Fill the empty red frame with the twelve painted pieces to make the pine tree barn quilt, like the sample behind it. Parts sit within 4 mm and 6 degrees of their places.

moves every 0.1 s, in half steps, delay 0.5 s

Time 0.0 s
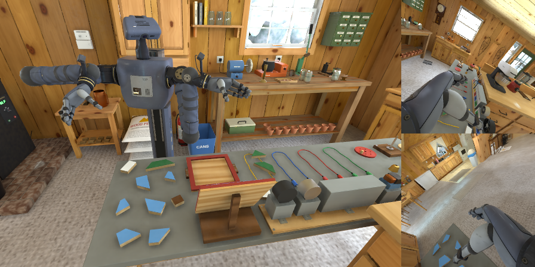C530 R392579414560552439423517439096t515488623i521606624m504606625r487607622l472604602e306562475 L538566434555538425418508444096t515512623i521394624m504394625r487393622l472396602e489631463

hold
R500496500 L500496500
R500488500e500488500 L500488500e500488500
R500476500e500476500 L500476500e499476502
R500464500e500464500 L501464503e501466503
R501456503e500458500 L501456503e501456498
R501446503e500452500 L500446500e501448491
R500448500e500452500 L500448500e501448491
R498454499e500456500 L500454500e499456497
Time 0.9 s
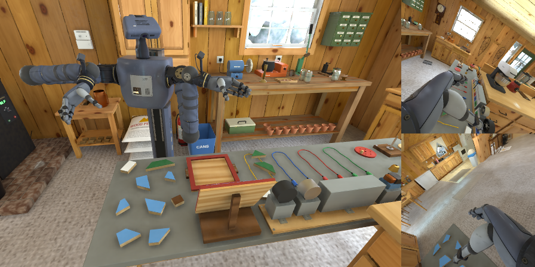C530 R392577414560552439423517439096t515488623i521606624m504606625r487607622l472604602e306561475 L538564434555538425418508444096t515512623i521394624m504394625r487393622l472396602e489630462

R500458500e500458500 L500458500e499458502
R500458500e500456500 L500458500e499458502
R500458500e500456500 L500458500e500458500
R500456500e500458500 L500458500e501458498
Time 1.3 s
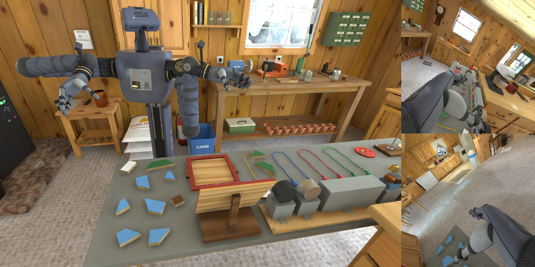C530 R392568414560552439423517439096t515488623i521606624m504606625r487607622l472604602e306552475 L538555434555537425418508444096t515512623i521394624m504394625r487393622l472396602e489620461

R500460500e500460500 L500460500e500460500
R500460500e500460500 L500460500e500460500
R502462501e500462500 L500462500e501462503
R500462500e500460500 L499460502e501462503
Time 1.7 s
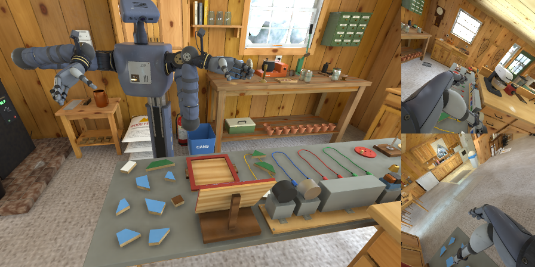C530 R392559414560552439423517439096t515488623i521606624m504606625r487607622l472604602e306543475 L538546434555538425418508444096t515512623i521394624m504394625r487393622l472396602e489611461

R500460500e500458500 L499458502e499458502
R499454502e500456500 L500456500e500456500
R499456502e500458500 L500456500e500458500
R500458500e500458500 L500458500e500458500
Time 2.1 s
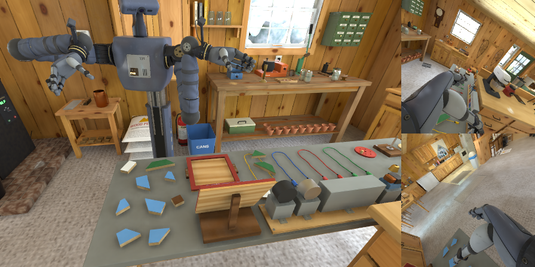C530 R392550414560552439423517439096t515488623i521606624m504606625r487607622l472604602e306534475 L538537434555538425418508444096t515512623i521394624m504394625r487393622l472396602e489602461

R500464500e500460500 L500462500e499462504
R500472500e500464500 L500472500e498472513
R500484500 L500484500e498484511
hold
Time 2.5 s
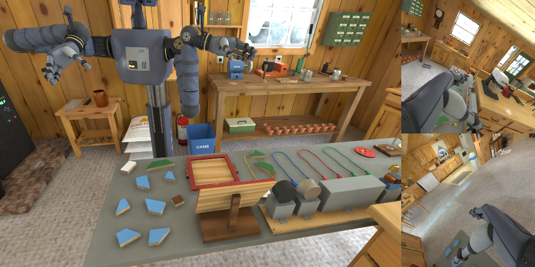C530 R392540414560552439423517439096t515488623i521606624m504606625r487607622l472604602e306525475 L538527434555538425418508444096t515512623i521394624m504394625r487393622l472396602e489593461

hold
L500500500
R500498500
hold
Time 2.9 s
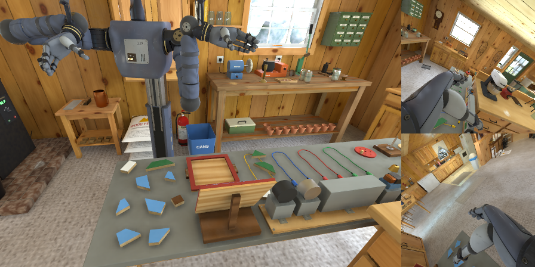C530 R392533414560552439423517439096t515488623i521606624m504606625r487607622l472604602e306516475 L538520434555538425418508444096t515512623i521394624m504394625r487393622l472396602e489585462

B504500500
B515500500
B530500500
L499502487 B541500501
